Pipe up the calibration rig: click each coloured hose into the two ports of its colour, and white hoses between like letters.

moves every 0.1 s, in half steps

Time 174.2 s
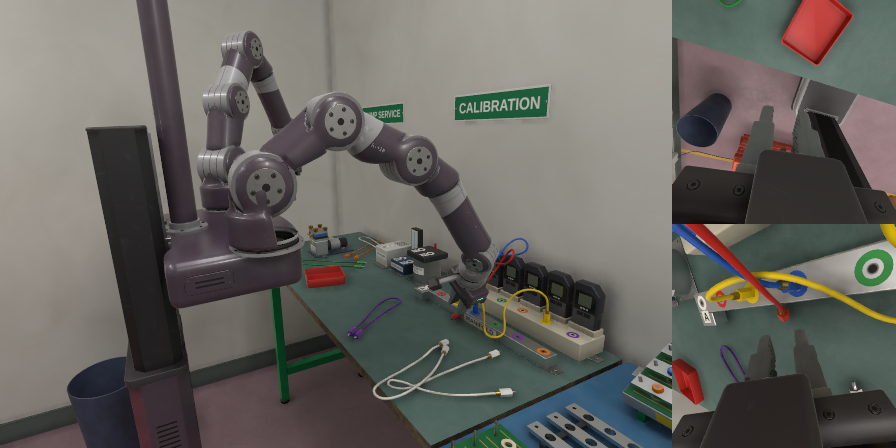C514 R568618482500582558535554424023e527518435 L452560571500600500551500414023e435450529

R508532528501502496500
R510530527501504496500
R508526521501502496500
R503520516
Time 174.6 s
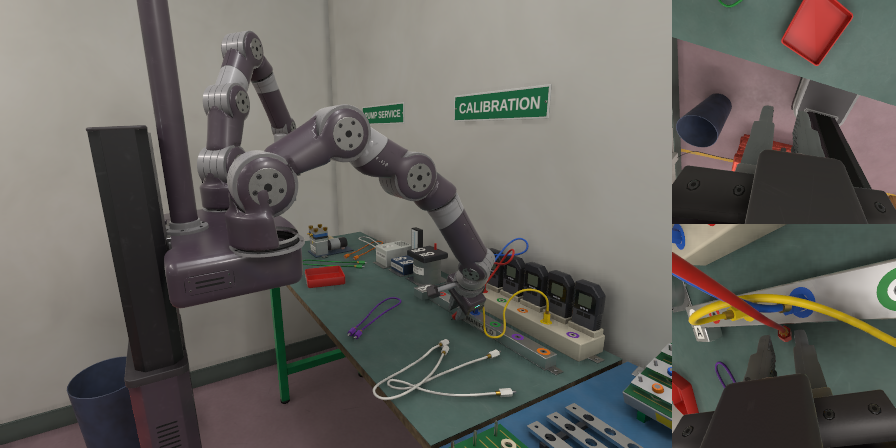C514 R570625488502581558535554423023e527525438 L452560571500600500551500414023e435450529

R501512509
hold
R499500497
hold
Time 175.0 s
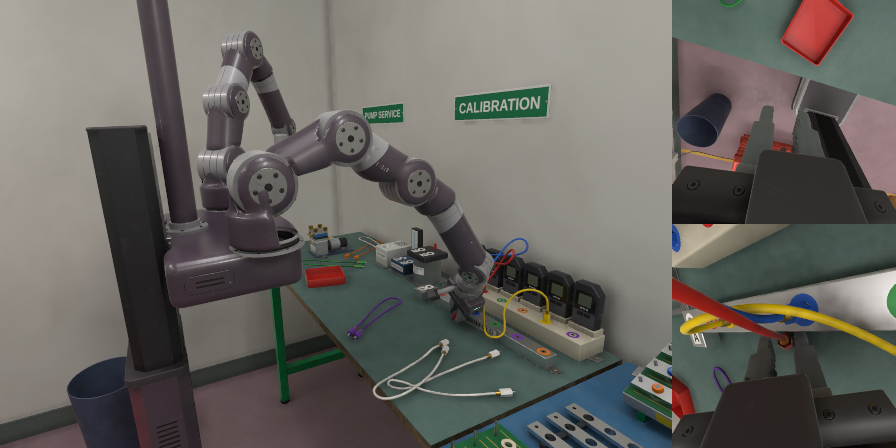C514 R571627489503581558535554423023e527528439 L452560571500600500551500414023e435450529

hold
hold
R498498499500500500477
hold
hold
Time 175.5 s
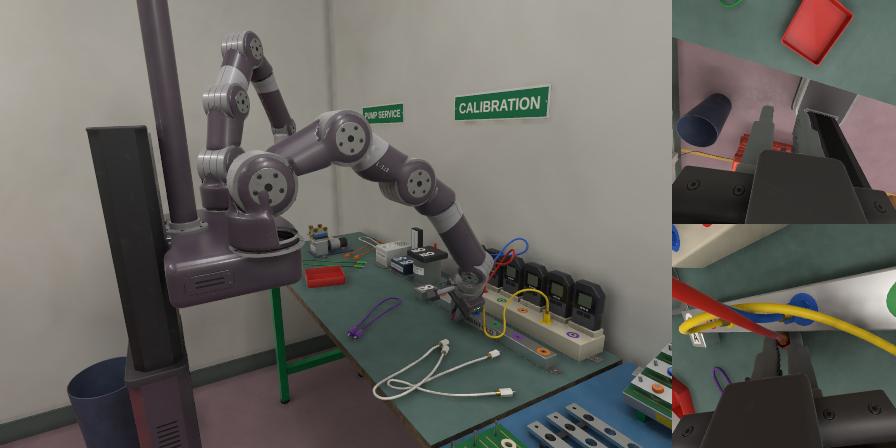C514 R570627489503581558535554423012e527528439 L452560571500600500551500414023e435450529

hold
R499482497
R499452497
R488424498497500495500
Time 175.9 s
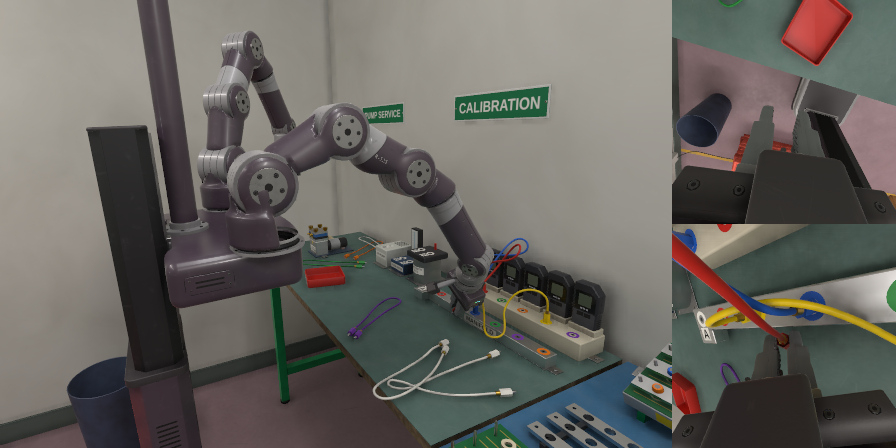C514 R570621489504581558535553423012e527523439 L452560571500600500551500414023e435450529

R463408496490498486500e456398505 Le502502501
R434412497484496478500
R404430498482494471500
R398450511480494466500
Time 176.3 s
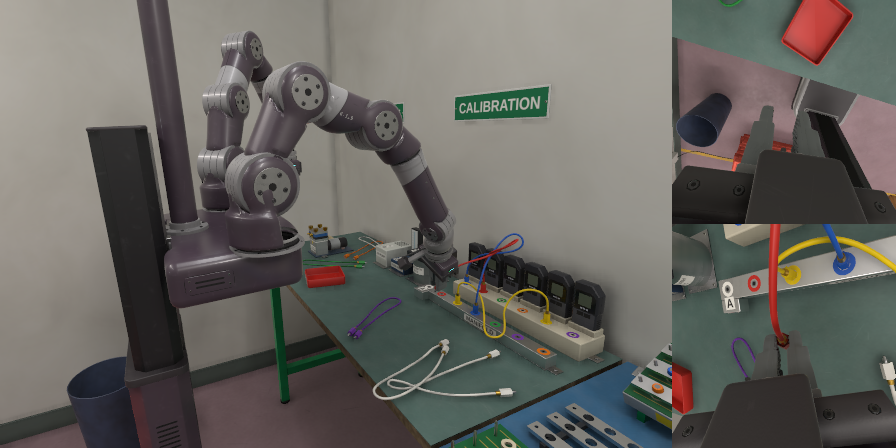C514 R555604489518585549546537419012e511501440 L452560571500600500551500414023e435450529

R415464535480496464500
R463480562483496463500
R530500583485496461500
R573522591488496465500
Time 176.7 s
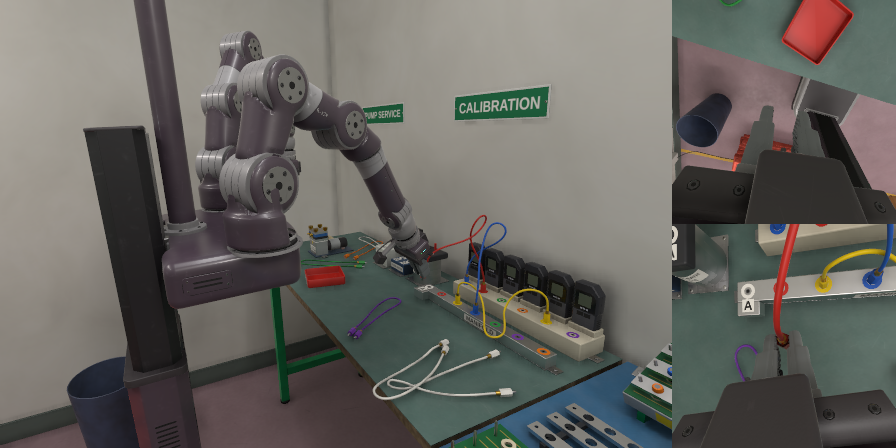C514 R553602504541583538555512417012e496500447 L452560571500600500551500414023e435450529

R585542587492496466500
R571550567497498472500
R544548540501498484500e514584528 Le502500501
R522534518502498492500e514552515
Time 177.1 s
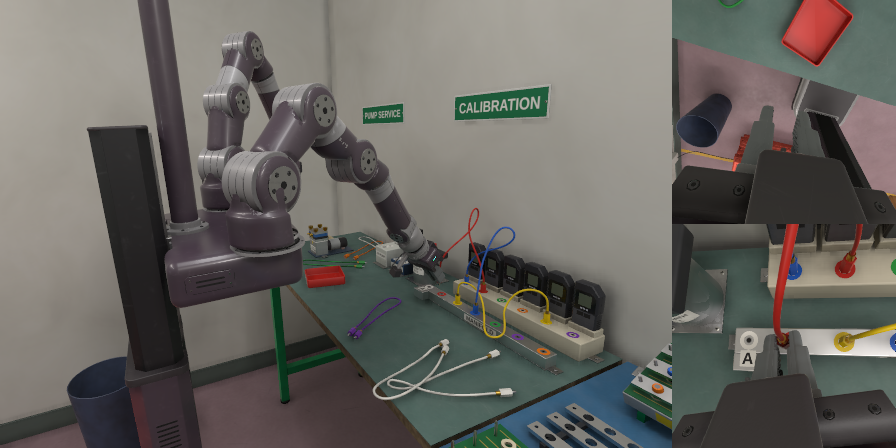C514 R566613517552577537557500418012e501519458 L452560571500600500551500414023e435450529

R509514505501500496500e504526506 Le499502497
Re502508501
R501498498
hold
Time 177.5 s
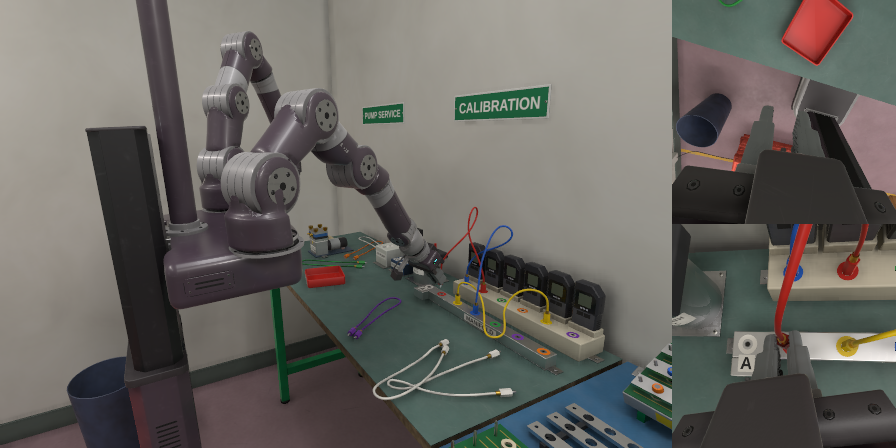C514 R566614517553576537557500418012e502522459 L452560571500600500551500414023e434450528

hold
hold
hold
R499498496
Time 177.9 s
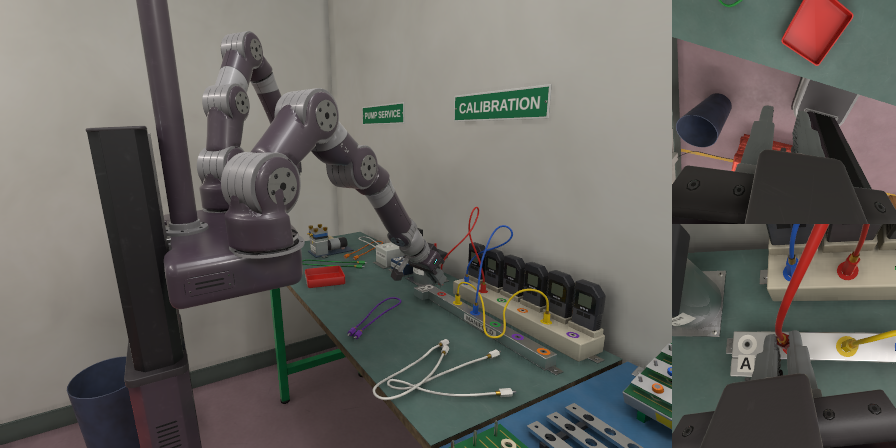C514 R566614517553576537557500418012e502522459 L452560571500600500551500414023e434450528

R499498496
hold
hold
hold
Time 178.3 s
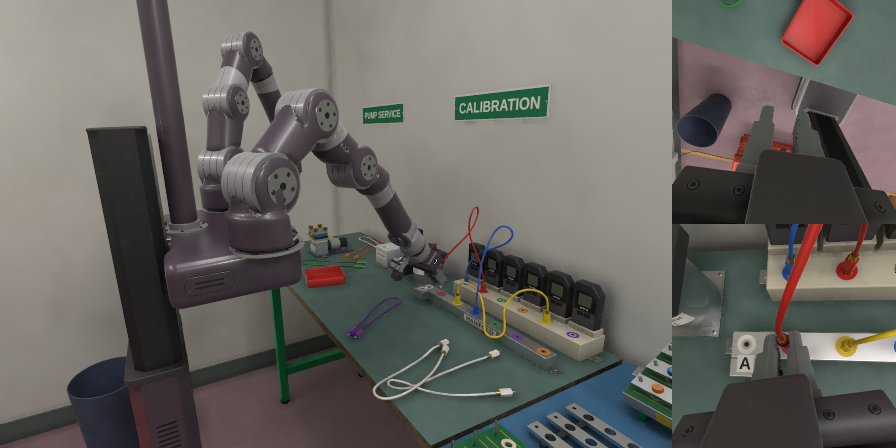C514 R566614517553576537557500418012e502522458 L452560571500600500551500414023e434450528

hold
R502508494503500499500
R503516490504500499500
R502516492
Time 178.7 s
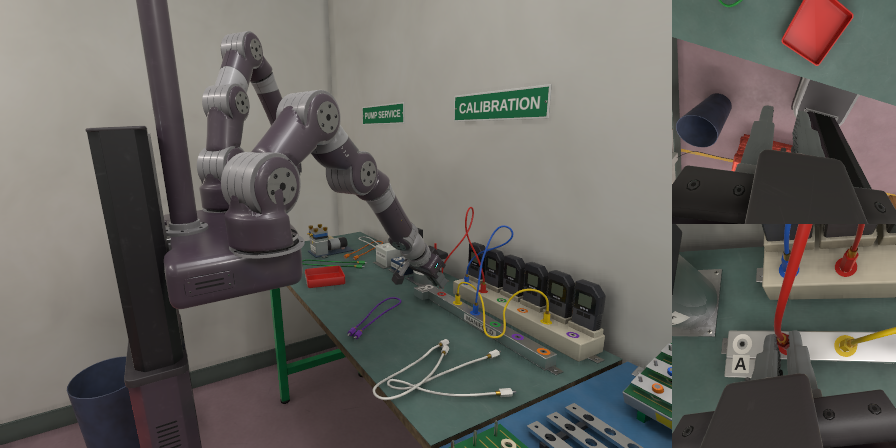C514 R567616516554575538557501418012e501525457 L452560571500600500551500414023e434450528

R501512496
hold
hold
hold
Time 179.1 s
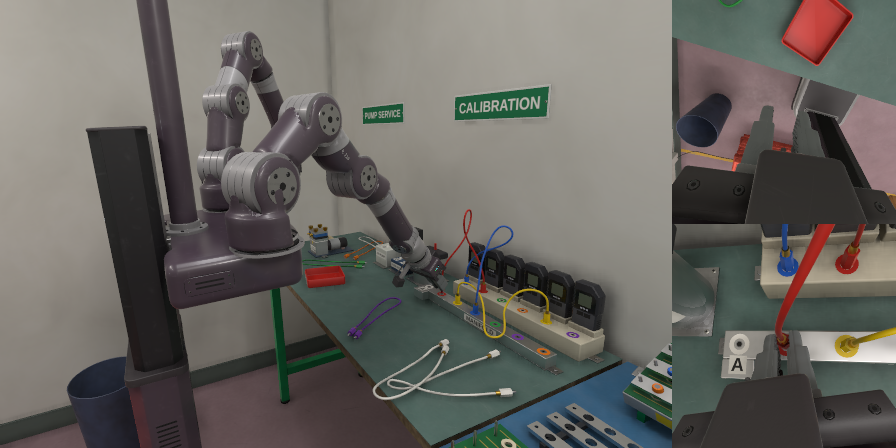C514 R567618516554575538557501418012e501527457 L452560571500600500551500414023e434450528

hold
R499498497
hold
R499502497
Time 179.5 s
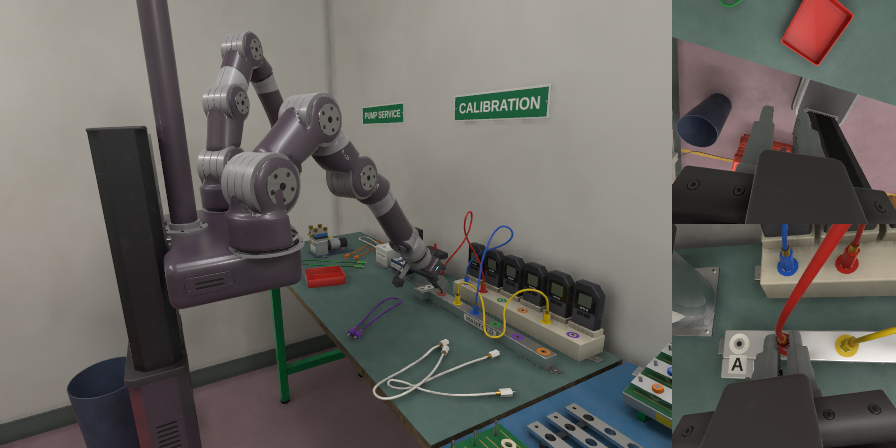C514 R567618516554575538557501418012e501527457 L452560571500600500551500414023e434450528

R499504497
R499508497
R497510497
R497514495499500502500
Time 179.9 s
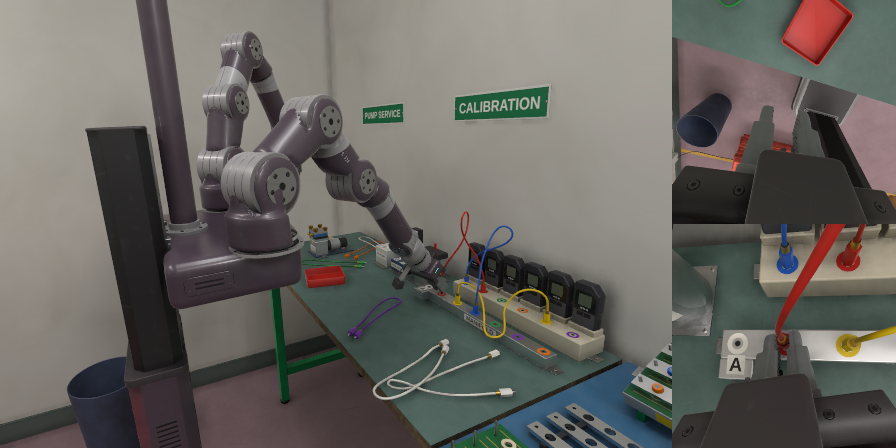C514 R567619516554575538557501418012e501529457 L452560571500600500551500414023e434450528

R496520494
R496526492496500505500
R494530492
R493536489496500507500
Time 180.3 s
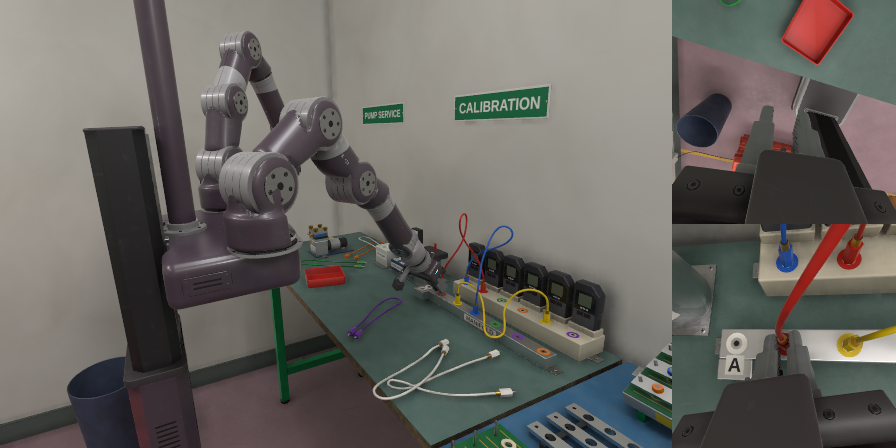C514 R567620516554575538556501417012e502530457 L452560571500600500551500414023e435450529

R493540489
hold
R493530489
R494520492496498505500
